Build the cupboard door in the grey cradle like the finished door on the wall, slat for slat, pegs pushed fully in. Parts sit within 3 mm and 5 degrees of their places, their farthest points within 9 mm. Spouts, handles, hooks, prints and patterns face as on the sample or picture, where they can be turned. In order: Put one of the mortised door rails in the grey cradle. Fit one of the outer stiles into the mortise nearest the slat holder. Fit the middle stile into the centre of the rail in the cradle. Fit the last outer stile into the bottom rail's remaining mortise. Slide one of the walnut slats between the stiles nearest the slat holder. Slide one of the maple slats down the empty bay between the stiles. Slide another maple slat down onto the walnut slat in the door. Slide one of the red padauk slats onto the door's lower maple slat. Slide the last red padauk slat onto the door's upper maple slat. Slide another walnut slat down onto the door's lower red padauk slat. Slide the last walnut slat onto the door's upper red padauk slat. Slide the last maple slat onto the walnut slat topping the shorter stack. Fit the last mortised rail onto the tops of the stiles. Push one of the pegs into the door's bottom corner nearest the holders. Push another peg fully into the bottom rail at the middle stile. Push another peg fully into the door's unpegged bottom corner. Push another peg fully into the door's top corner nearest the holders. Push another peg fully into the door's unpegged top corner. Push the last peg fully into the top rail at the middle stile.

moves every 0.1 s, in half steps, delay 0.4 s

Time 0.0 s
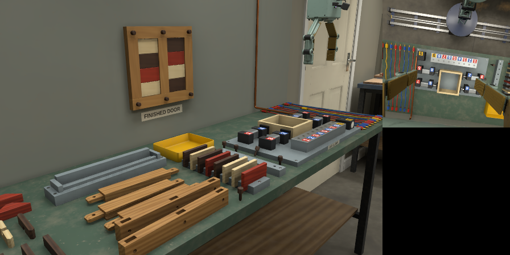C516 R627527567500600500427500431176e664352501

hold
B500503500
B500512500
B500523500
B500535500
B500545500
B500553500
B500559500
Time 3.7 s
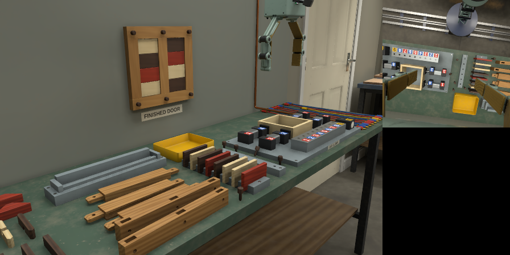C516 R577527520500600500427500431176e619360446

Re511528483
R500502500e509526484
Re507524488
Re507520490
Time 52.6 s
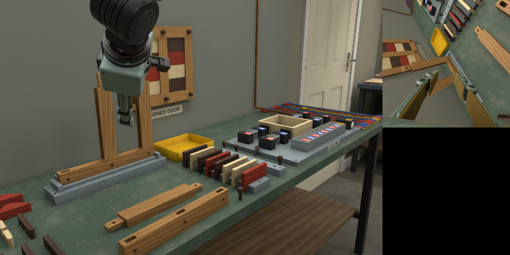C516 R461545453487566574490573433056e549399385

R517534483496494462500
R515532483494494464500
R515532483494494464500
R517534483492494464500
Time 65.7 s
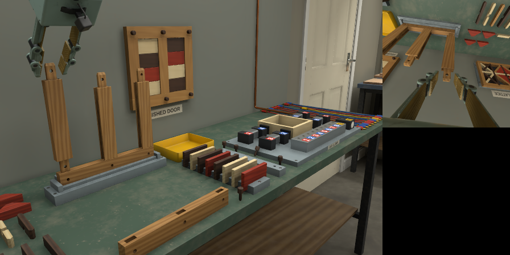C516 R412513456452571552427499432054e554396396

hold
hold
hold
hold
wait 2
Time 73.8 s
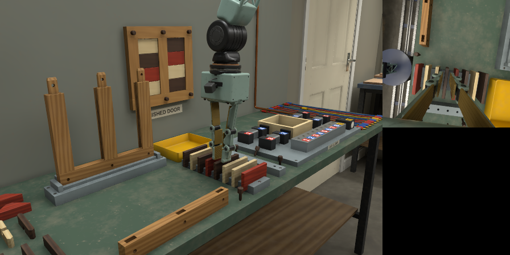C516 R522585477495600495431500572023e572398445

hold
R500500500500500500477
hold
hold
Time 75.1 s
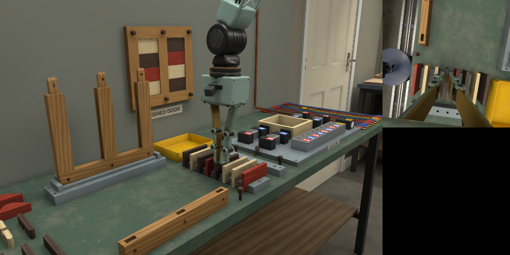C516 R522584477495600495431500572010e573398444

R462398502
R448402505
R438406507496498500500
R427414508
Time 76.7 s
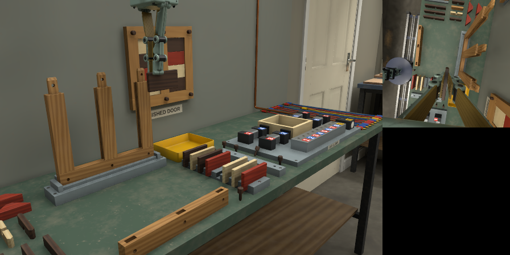C516 R468513482497600493431503572010e569393430

R429472518502502504500
R447490517
R465502514502500504500
R481510511
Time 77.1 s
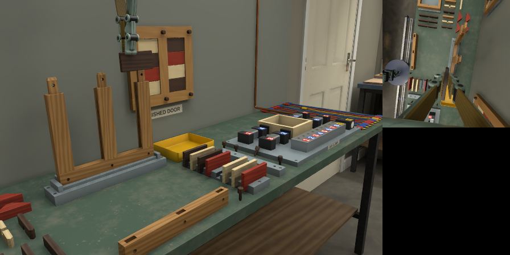C516 R452502485497600495431502573010e557404433

R490508507
hold
hold
hold
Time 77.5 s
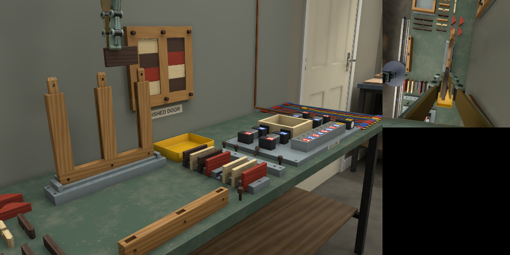C516 R444501488496600495432501573010e551411436

hold
hold
R500520500
R502542498
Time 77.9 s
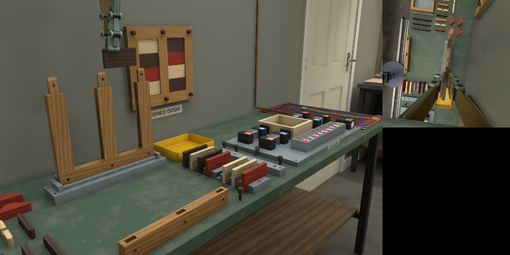C516 R444501488495600495432500573010e551411436

R500558500
R500558500
R500554500
R500552500
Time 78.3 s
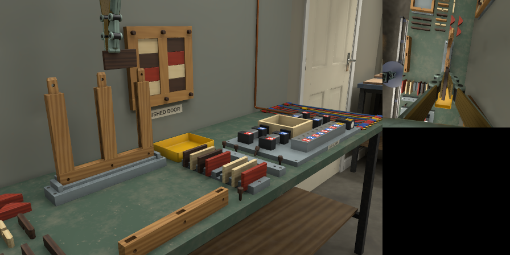C516 R444506488495600495432500573010e551411436

R500564500
R500586500
R500604500
R500608500
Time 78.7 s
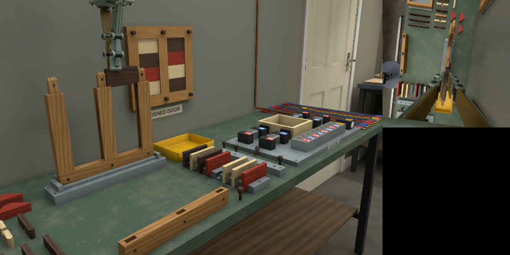C516 R444518488496600495432500573010e550413437

R500610500
R500610500
R500606500
R500594500
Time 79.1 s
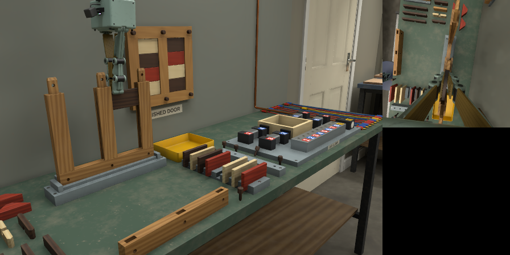C516 R444538488496600495432501573010e546418439

R500572500
R500550500
R500530498
R500518498
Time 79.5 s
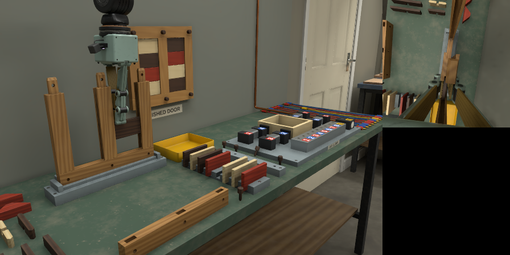C516 R444561488496600495432501573010e541426442

R500506498
R500502500
hold
hold
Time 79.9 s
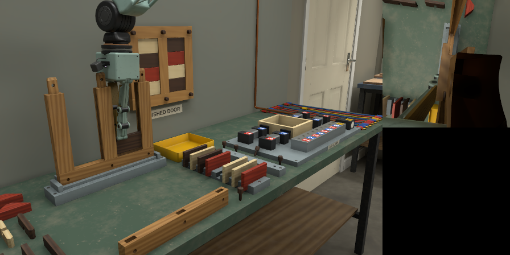C516 R444569488495600496432500573010e539429442

R500500500500500500512
hold
hold
hold
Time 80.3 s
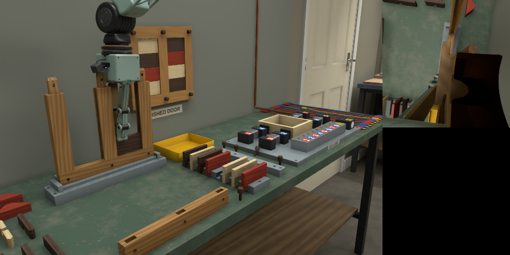C516 R444569488495600495432500573010e539429442

R500488500
R500468498
R513454487
R534454464
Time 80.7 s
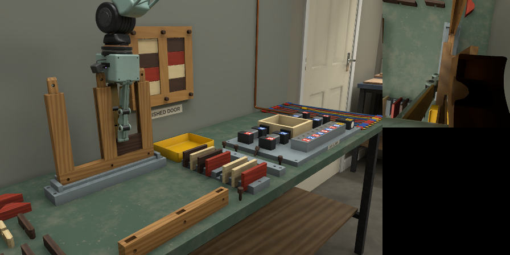C516 R444569488495600496432500573023e539429442

R555464445
R571474434
R581490436498500498500
R593500447496502494500
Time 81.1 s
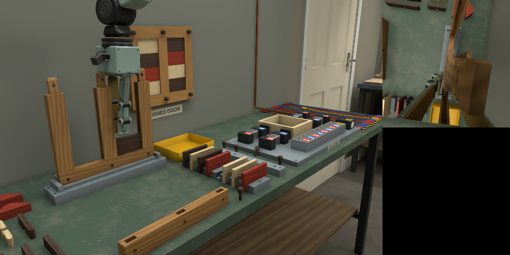C516 R447562485495600496432500573023e543422439

R600506463494502492500
R603510479494502492500
R607514491493504490500
R608516499493504490500
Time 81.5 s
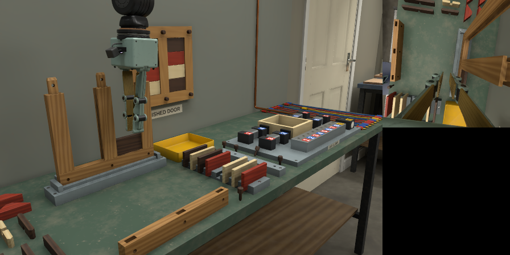C516 R464559472494600496432499574023e554406431

R606520503493504490500
R606518503495504490500
R606520505
R608520507498502496500
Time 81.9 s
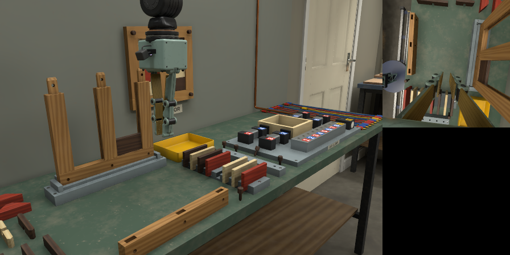C516 R486561469498600493434504575023e564398431

R606520505500498500500
R604524505504494504500
R586532504506492506500
R560544503506494506500
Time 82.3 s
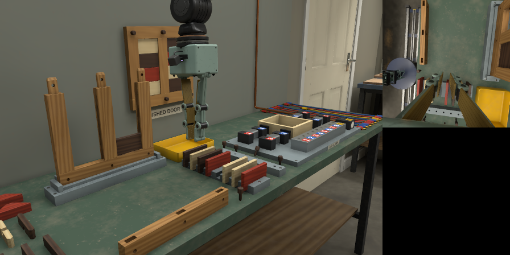C516 R508565470500600491436507576023e573392434

R530548502504496502500
R512538501
R502524500
R500516500
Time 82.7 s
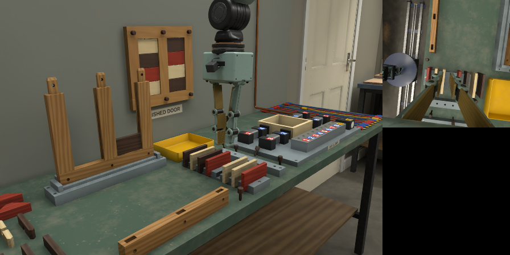C516 R526572470494600494432501574023e581388437

R500508500502500498500
hold
hold
hold
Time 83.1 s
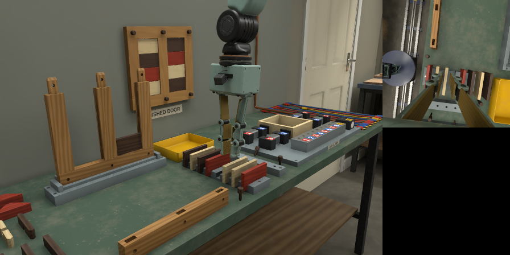C516 R528578470495600494432500573023e579391439

hold
R500514500
R500528500
R500534498
R502526498
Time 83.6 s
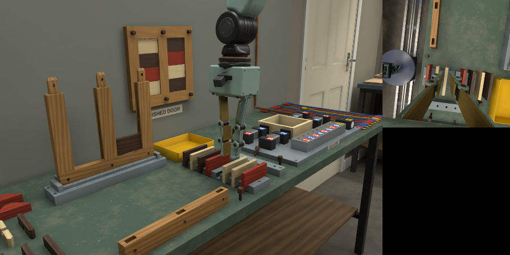C516 R528579470495600495432500573023e578391439

R502518500
R500512500
R500506500
hold
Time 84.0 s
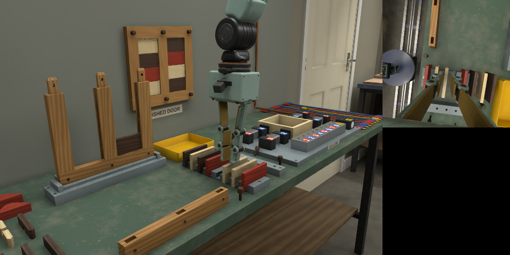C516 R528584470495600495432500573023e575395442

hold
hold
R500500500500500500477
hold
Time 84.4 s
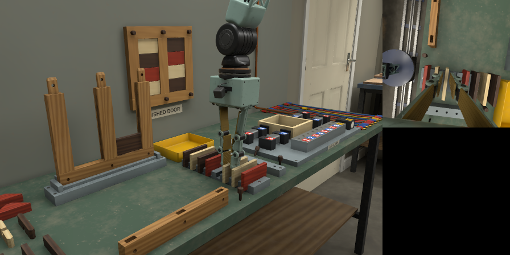C516 R528586470495600495432500573023e574396442

hold
hold
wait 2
R500496500
R500478500
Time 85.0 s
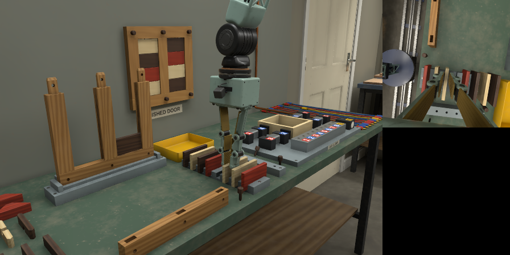C516 R528586470495600495432500573011e574396442

R500454500
R494426498
R484408497498500500500
R468398496498498500500
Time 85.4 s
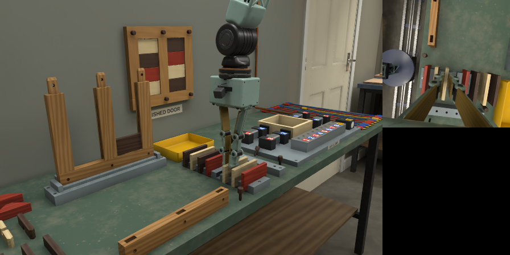C516 R528585470495600495432500573010e575395442

R452400498
R436408495496498498500
R424418492496498498500
R414428492496496498500
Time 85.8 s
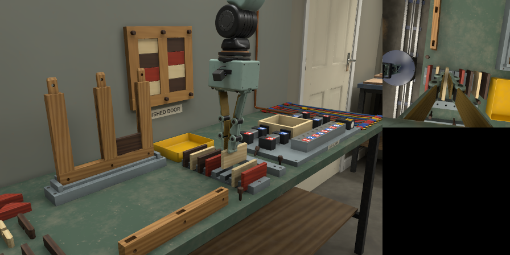C516 R525566470494600495432499573010e584385433

R408432491
R404440491498498500500
R402442489
R400444491498498502500
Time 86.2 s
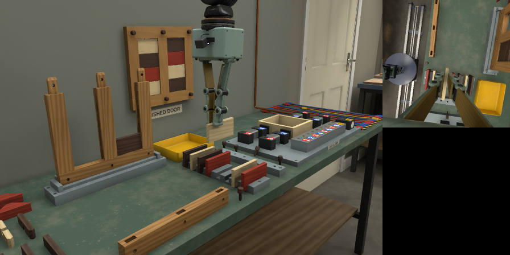C516 R510548468497600493430502572010e584383427

R400444491498498502500
R400446491498500502500
R400446489498500502500
R400444489
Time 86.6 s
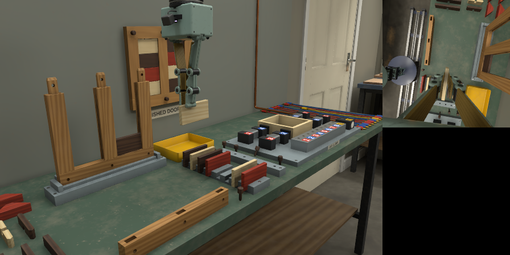C516 R493537467498600493430504571010e577386424

R400444489500500502500
R400446491
R400448491502502502500
R400448491
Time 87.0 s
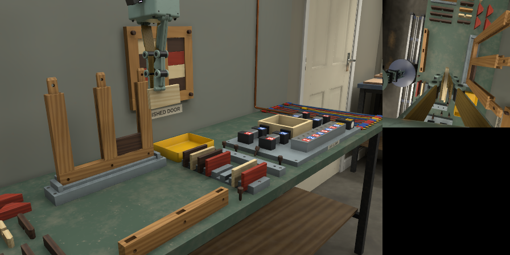C516 R472524465499600492429506571010e567392423

R398448493502502504500
R396452495502502506500
R396456497502502506500
R406468501504502506500
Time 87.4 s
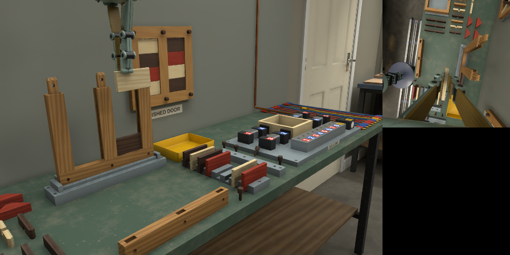C516 R452512463500600492430506571010e555402423

R420484506504502506500
R443496509502502506500
R463506512
R482510509500500504500
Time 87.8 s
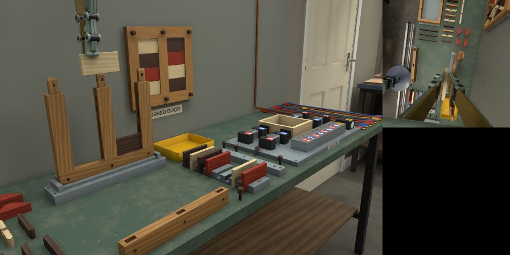C516 R431501462498600494431503572010e540417424

R490510507
hold
hold
hold
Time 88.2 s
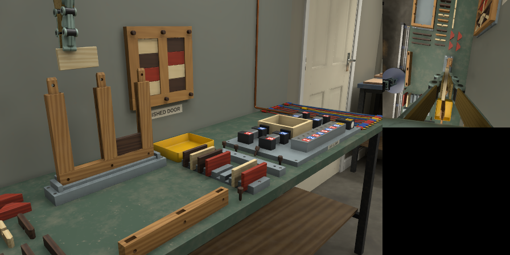C516 R420500464496600495432501573010e533426426

R498500500
hold
hold
hold
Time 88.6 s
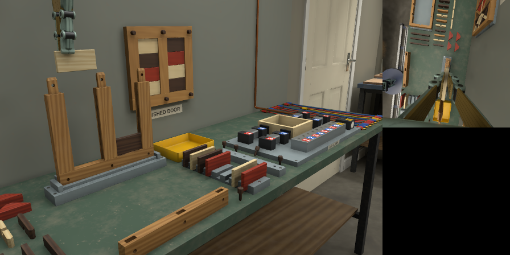C516 R419501465495600495432500573010e533426426

R500520500500502500500
R498540498
R498558498
R500560500
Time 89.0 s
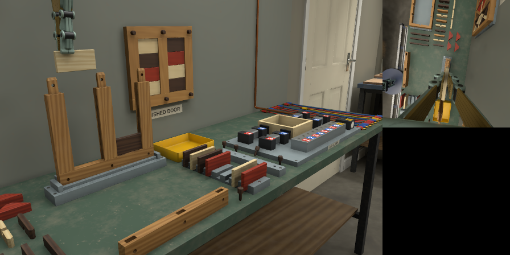C516 R419501465495600495432500573010e533426426

R500554500
R500550500
R500564500
R500586500
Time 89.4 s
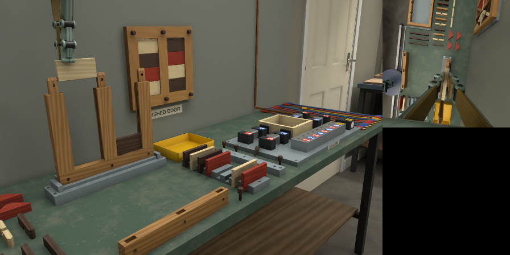C516 R419511464496600495432501573010e533427426

R500604500
R500608500
R500610500
R500610500
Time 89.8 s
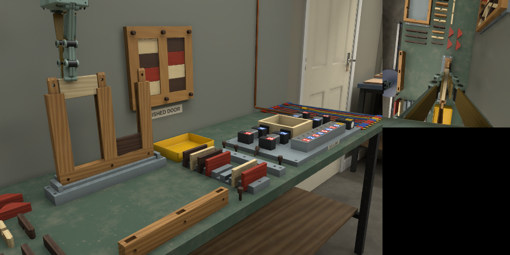C516 R419524464495600495432500573010e532428426

R500606500
R500596500
R500574500
R500550500
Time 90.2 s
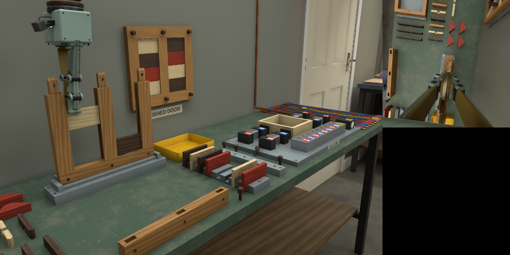C516 R419547464496600495432500573010e529434428

R502528498
R500518498500500500500
R500510500
hold
